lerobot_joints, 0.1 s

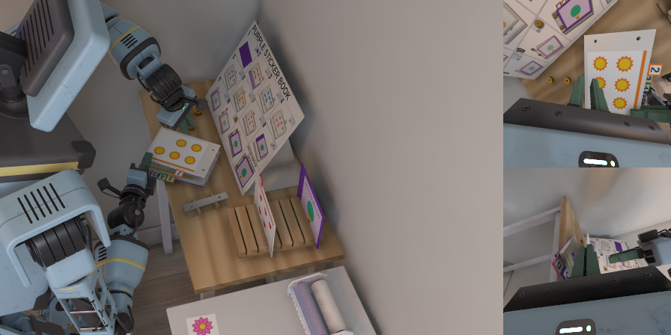R joints 27 14 -54 111 -33 -14 138, 406 97 872, 68 73 2, 4 -6 100, 2. L joints 125 24 -110 104 -105 73 16, 532 96 929, 33 6 -94, -86 -38 -33, 13. Torso joints 431. Base. Camera -68 -1040 2154, 40 55 -73, 83 -55 4
{"right_j1.pos": 27.1, "right_j2.pos": 14.2, "right_j3.pos": -54.2, "right_j4.pos": 111.0, "right_j5.pos": -33.4, "right_j6.pos": -13.9, "right_j7.pos": 137.7, "right_grip.pos": 2, "left_j1.pos": 124.5, "left_j2.pos": 24.4, "left_j3.pos": -109.9, "left_j4.pos": 104.0, "left_j5.pos": -104.7, "left_j6.pos": 72.9, "left_j7.pos": 16.2, "left_grip.pos": 12, "t1.pos": 431.1, "forward.pos": 0.0, "left.pos": 0.0, "turn_left.pos": 0.0}

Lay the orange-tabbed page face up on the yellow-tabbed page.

{"right_j1.pos": 26.4, "right_j2.pos": 13.8, "right_j3.pos": -53.6, "right_j4.pos": 110.2, "right_j5.pos": -33.9, "right_j6.pos": -12.8, "right_j7.pos": 137.6, "right_grip.pos": 0, "left_j1.pos": 124.5, "left_j2.pos": 24.4, "left_j3.pos": -109.9, "left_j4.pos": 104.0, "left_j5.pos": -104.7, "left_j6.pos": 72.9, "left_j7.pos": 16.1, "left_grip.pos": 12, "t1.pos": 431.1, "forward.pos": 0.1, "left.pos": 0.0, "turn_left.pos": 0.0}
